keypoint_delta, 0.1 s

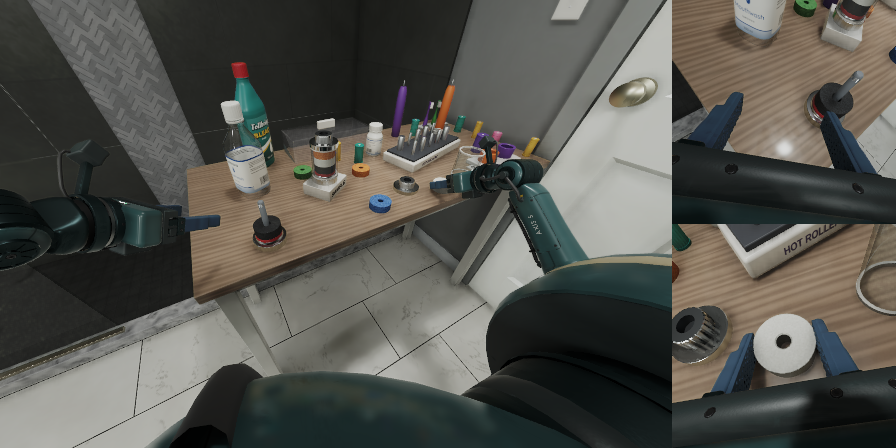R 315 351 571, -28 57 77, 94 1 33, 56. L -258 259 310, 28 56 78, 94 -1 -33, 80. Base. Head -23 42. Camera 372, 0 67 74, 100 0 0

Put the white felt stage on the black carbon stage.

R495473488500500496478500497 L500500500 B500500500
